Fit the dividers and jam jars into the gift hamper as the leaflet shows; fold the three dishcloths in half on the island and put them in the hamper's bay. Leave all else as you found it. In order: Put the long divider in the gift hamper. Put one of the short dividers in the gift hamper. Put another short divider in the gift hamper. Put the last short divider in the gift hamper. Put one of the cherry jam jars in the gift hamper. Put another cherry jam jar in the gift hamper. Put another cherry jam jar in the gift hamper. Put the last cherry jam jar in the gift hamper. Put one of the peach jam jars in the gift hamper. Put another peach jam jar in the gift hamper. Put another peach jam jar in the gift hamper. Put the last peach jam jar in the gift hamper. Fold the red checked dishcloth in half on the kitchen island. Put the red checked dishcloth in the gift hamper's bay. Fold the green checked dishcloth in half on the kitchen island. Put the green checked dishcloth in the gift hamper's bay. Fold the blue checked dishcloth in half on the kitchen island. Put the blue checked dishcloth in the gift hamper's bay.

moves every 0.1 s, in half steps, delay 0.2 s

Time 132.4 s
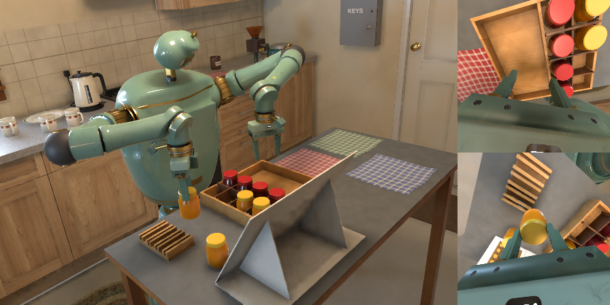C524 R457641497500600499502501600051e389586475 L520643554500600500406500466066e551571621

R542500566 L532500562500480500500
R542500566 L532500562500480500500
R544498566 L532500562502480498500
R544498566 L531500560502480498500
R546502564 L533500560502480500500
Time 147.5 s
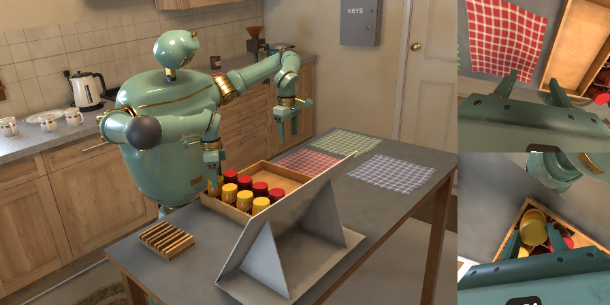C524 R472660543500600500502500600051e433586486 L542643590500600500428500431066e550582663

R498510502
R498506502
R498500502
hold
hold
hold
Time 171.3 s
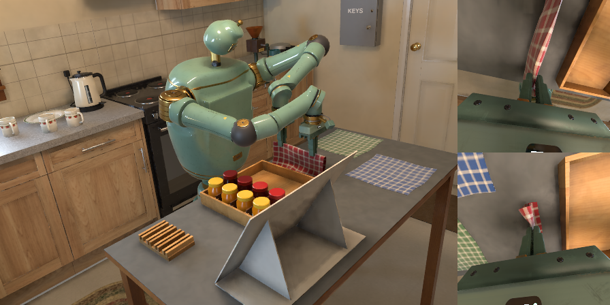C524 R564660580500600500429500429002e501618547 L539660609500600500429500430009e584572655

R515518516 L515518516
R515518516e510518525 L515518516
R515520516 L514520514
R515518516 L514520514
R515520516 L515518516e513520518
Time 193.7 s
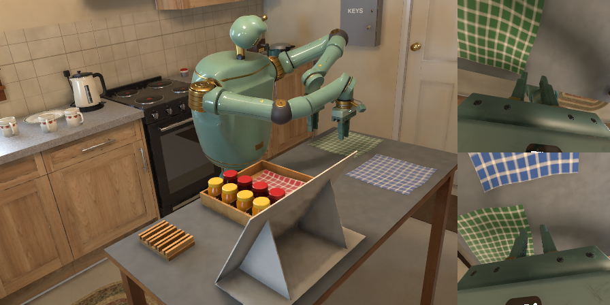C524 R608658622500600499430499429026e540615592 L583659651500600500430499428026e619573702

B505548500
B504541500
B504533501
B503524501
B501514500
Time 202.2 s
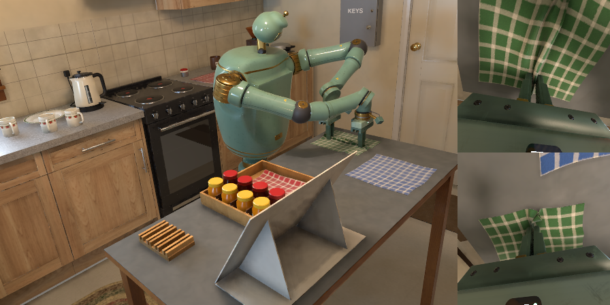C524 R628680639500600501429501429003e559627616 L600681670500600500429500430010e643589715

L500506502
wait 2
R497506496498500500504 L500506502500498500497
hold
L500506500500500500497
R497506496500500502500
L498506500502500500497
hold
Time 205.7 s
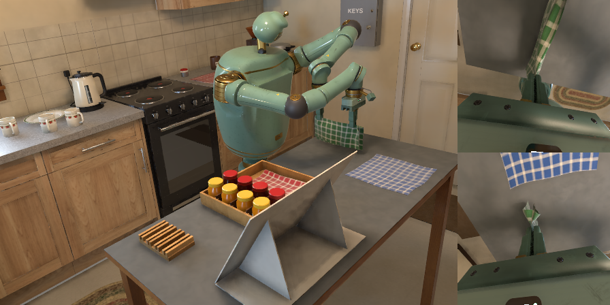C524 R611650622500600500429500430003e549613590 L584651654500600500429500429002e630565701

R471492472 L470492474
R476494477 L477494479
R483496484 L484496488
L493498495
hold
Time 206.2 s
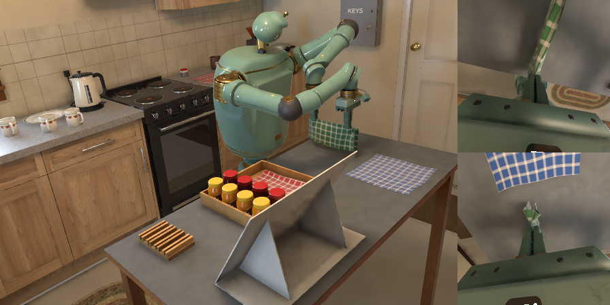C524 R605649617500600500429500429003e543612584 L578650648500600500429500429002e625563694

hold
hold
hold
hold
hold
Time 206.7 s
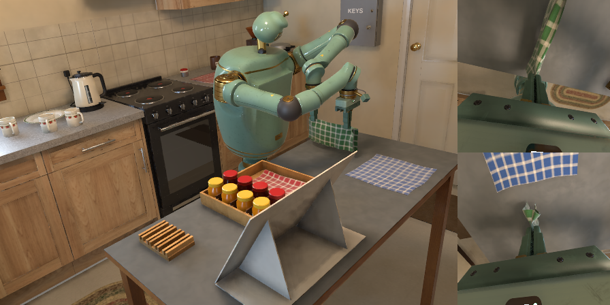C524 R605649617500600500429500430003e543612584 L578650648500600500429500429002e625563694

hold
hold
hold
hold
hold
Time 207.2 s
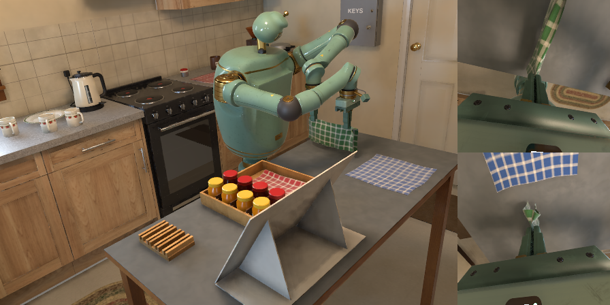C524 R605649617500600500429500430003e543612584 L578650648500600500429500429002e625563694

R502502502 L500502502
R505508503 L503508506
R507516509 L507516509
R510520511 L510520513
R512522512 L512522514
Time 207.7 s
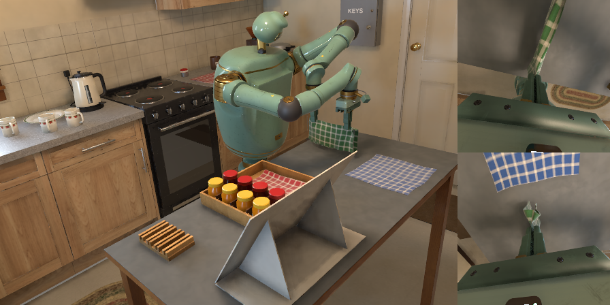C524 R606651618500600500429500430003e544613585 L579651649500600500429500429002e626564694

R512522512 L512522514
R514522514 L512522514
R514520514 L512522514
R514520514 L513520516
R514520514 L515520516
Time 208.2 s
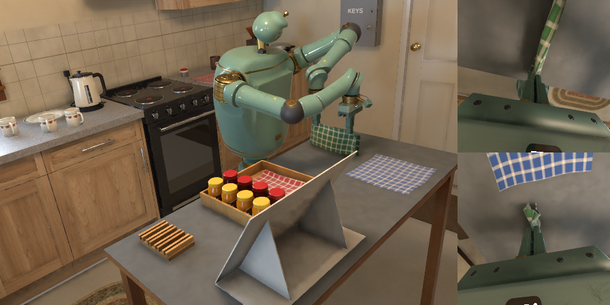C524 R610657621500600500429500430003e547617589 L582657652500600500429500429002e629568696

R515518516 L515518516
R515518516 L515518516
R515518516e512520525 L515520516
R515518516 L515520516
R517520516 L515518516
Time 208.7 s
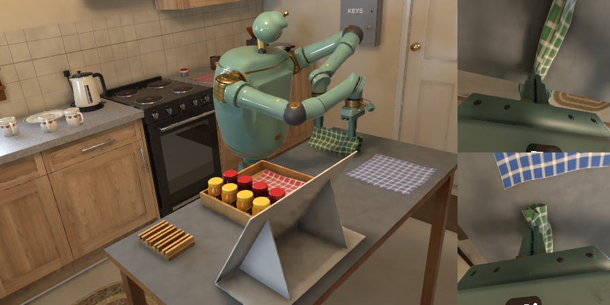C524 R614662625500600500429500429003e550621594 L587663656500600500429500429002e632572699

R517520516 L515518516
R515518516 L517518516
R515518516 L515518518e515522518
R515518516 L515518516
R515518516 L515520516
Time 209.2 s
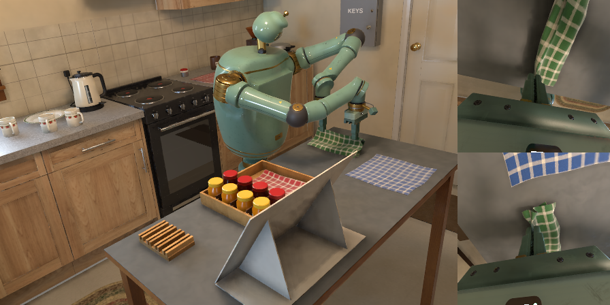C524 R618667629500600500429500429003e552625600 L591668660500600500429500429002e636576704

R515518516 L517520516
R517518516 L517518516
R517518516 L515518518
R515518516 L515518518
R515518516 L515518516
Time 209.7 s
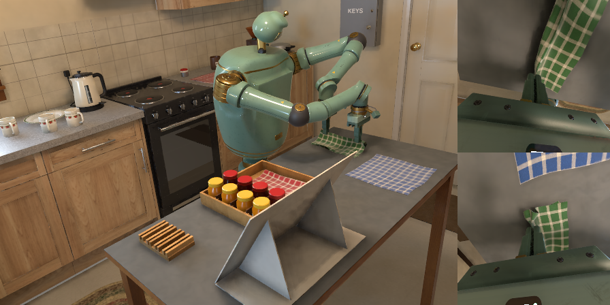C524 R622672633500600500429500429003e555626607 L595673665500600500429500429002e639581708

R515518516 L515518516
R512514512 L512514512
R507508507 L507508509
R503502504
R500500502
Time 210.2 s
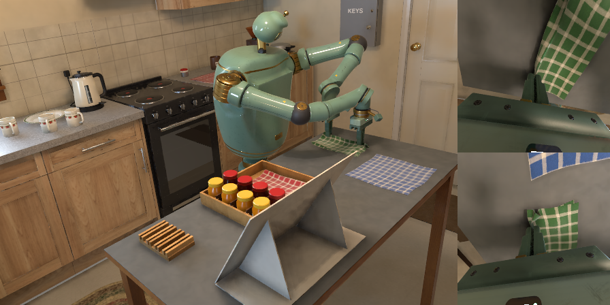C524 R626677636500600500429500430003e557627613 L599677668500600500429500429002e641584712

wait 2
R500498502 L502500502
R505498503 L505500505
R507498507 L507500509
R510500511 L508498511
R510500513 L510498511
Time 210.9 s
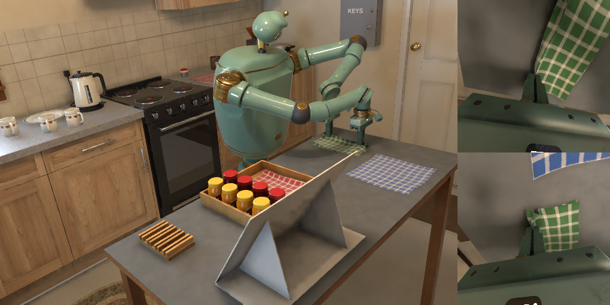C524 R627677637500600500429500429003e558626614 L600678669500600500429500429002e642584714

R510498513 L510500513
R512498512 L510500513
R510498511 L510498511e506512523
R507498509 L509498509e505516521
R507500505 Le507518519
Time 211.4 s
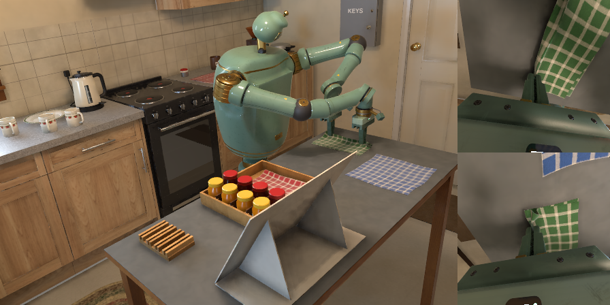C524 R630677640500600500429500430003e560625620 L602677671500600500429500429002e643585719

L503500504
R500498502
hold
hold
R498496500500500500537 L498496500500500500538
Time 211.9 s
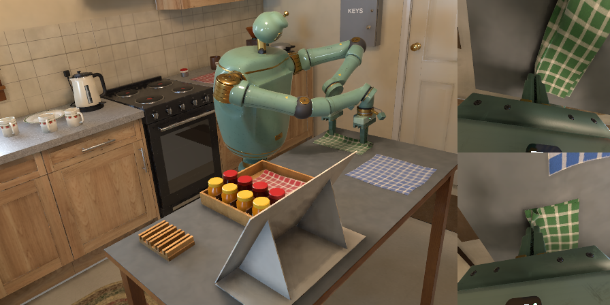C524 R631677641500600500429500430003e561624621 L604677673500600500429500429002e644588722

R498492500 L498492500
R498490500 L498490498
R498488500 L498488498
R498486500 L498486500
R498484498 L498484500
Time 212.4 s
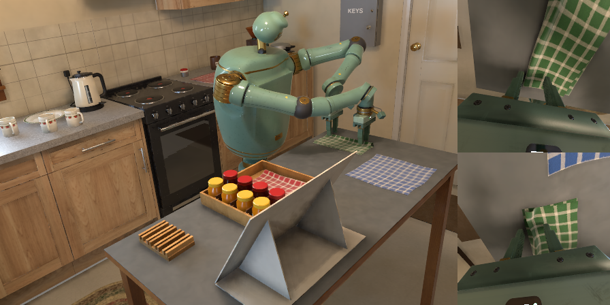C524 R630675641500600500429500430040e561624620 L603676672500600500429500429040e643586722

R498486498 L498486500
R500488500 L498488498
R500492500 L498492500
R498494500 L500494500
hold
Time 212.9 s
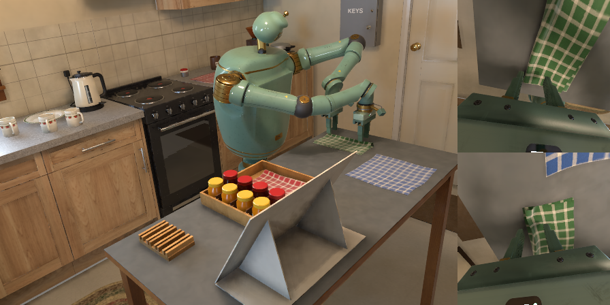C524 R630672641500600500429500430040e561622620 L603673672500600500429500429040e643584723

hold
L498500500
hold
R500500500500498500497 L500500500500500500496
R501500504500498500497 L502502502
R501502508 L506504501
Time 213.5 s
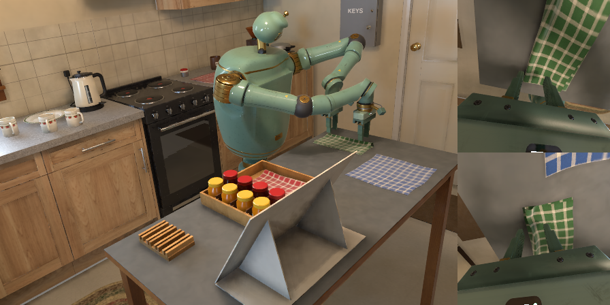C524 R630672641500600500430500429037e561622619 L603672672500600500429500429036e643584723

R500506514 L510506502
R500510516 L515510504
R500514514 L513514504
R501518508 L509518503
R499520504 L506520501500498498500
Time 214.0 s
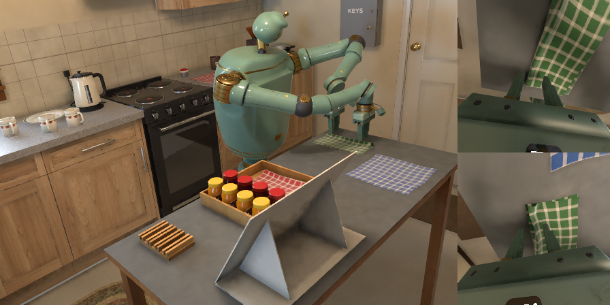C524 R631674644500600500430500429037e562623622 L606675673500600500429500429036e643586725

R499520504 L504520501
R498516502 L500514502
R498510502 L498510502
hold
hold
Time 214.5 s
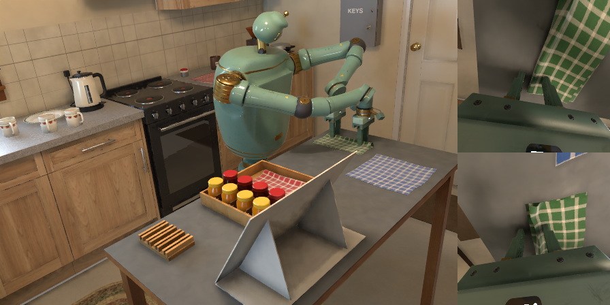C524 R631679644500600500430500429037e561625623 L607679673500600500430500429036e644589724

L500498500
hold
L500500500
R500500500
R500502500 L498502500
R500504500 L498502500
R498504500 L500504500
R498504500
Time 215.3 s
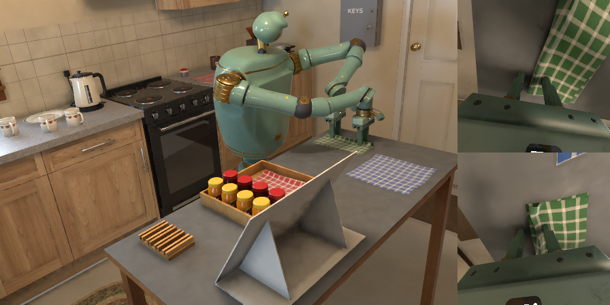C524 R631679644500600500430500429037e561625624 L607680673500600500430500429036e644590724

R498504500 L498502500
R500504500 L498502500
L500504500
R498504500
hold
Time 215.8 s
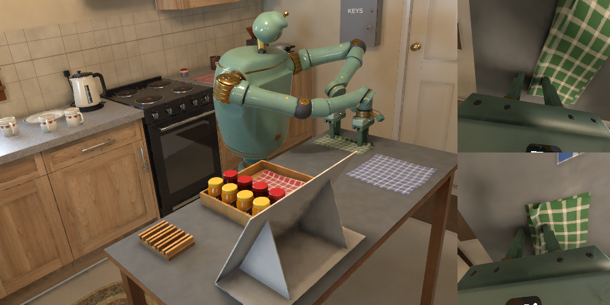C524 R631680644500600500430500429037e561625624 L607681673501600500430500429036e644590724

R500504500500500500500
hold
hold
hold
R498504500500500500497 L500502500502500500497
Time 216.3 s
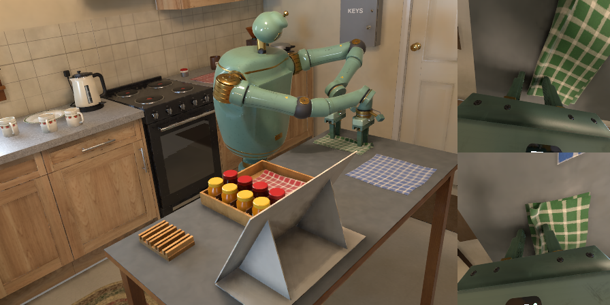C524 R631680644500600499430500429037e561625624 L607681673500600500430500429036e644590724

hold
hold
R500502500502500500497 L500502502500500500497
hold
R500502502502500500497 L500502502500500500497
hold
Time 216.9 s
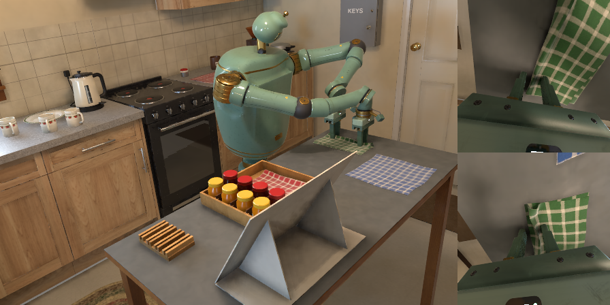C524 R631680644500600500430499429031e561625624 L607681673500600500430500429030e644590724

R500502502500500500497 L500502502500500498497
hold
R500502502500500498497 L500502502502500500497
hold
R500502500502500500497 L502502502500500500497
